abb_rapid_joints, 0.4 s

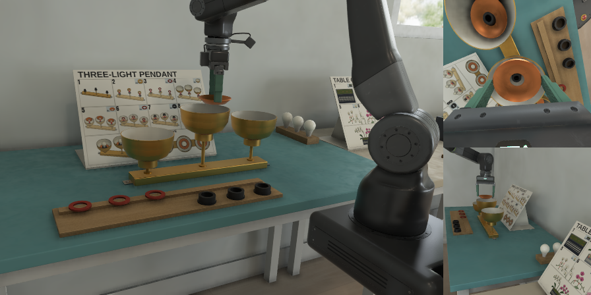R joints -28 30 78 0 72 -42, 534 180 233, 0 0 -100, -94 34 0, 90. Torso joints 379. Base. Camera -441 705 416, 83 -47 -29, -48 -88 6
MoveAbsJ [-28.2,30.3,77.6,-0.1,72.1,-41.7], vmax, fine, tool0;
g_MoveTo 90.2;
Set_torso [378.7];
Set_base [0.0,0.0,0.0];

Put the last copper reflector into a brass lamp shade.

MoveAbsJ [-29.7,35.6,77.5,0.2,66.6,-40.2], vmax, fine, tool0;
g_MoveTo 87.3;
Set_base [-0.1,0.0,0.0];
